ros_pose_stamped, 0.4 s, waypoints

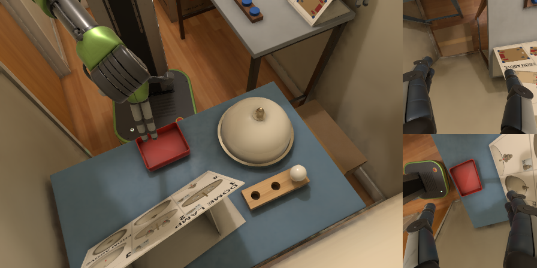R 565 79 270, 0 0 -100, 100 0 0, 126, tips 0 -75 146, 12 74 147, -12 74 147. L 271 735 293, -1 0 -100, -100 0 1, 126, tips 0 75 145, 12 -74 147, -12 -74 147. Base. Camera 972 175 868, -46 4 -89, 18 98 -5
right_pose: {position: {x: 0.5649, y: 0.0790, z: 0.2701}, orientation: {x: -0.707, y: -0.707, z: 0.002, w: 0.001}}
right_gripper: {position: 0.1261}
right_thumb: {thumb_x: 0.0000, thumb_y: -0.0748, thumb_z: 0.1456}
right_index: {index_x: 0.0115, index_y: 0.0736, index_z: 0.1467}
right_middle: {middle_x: -0.0115, middle_y: 0.0736, middle_z: 0.1467}
left_pose: {position: {x: 0.2709, y: 0.7348, z: 0.2927}, orientation: {x: 0.707, y: -0.707, z: -0.001, w: 0.002}}
left_gripper: {position: 0.1261}
left_thumb: {thumb_x: 0.0000, thumb_y: 0.0752, thumb_z: 0.1454}
left_index: {index_x: 0.0115, index_y: -0.0741, index_z: 0.1465}
left_middle: {middle_x: -0.0115, middle_y: -0.0741, middle_z: 0.1465}
base: {forward: 0.0000, left: 0.0000, turn_left: 0.000}

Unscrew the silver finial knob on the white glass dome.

right_pose: {position: {x: 0.5631, y: 0.0795, z: 0.2706}, orientation: {x: -0.707, y: -0.707, z: 0.001, w: 0.000}}
left_pose: {position: {x: 0.2693, y: 0.7350, z: 0.2929}, orientation: {x: 0.707, y: -0.707, z: 0.000, w: 0.001}}
base: {forward: 0.0439, left: -0.0099, turn_left: 0.018}
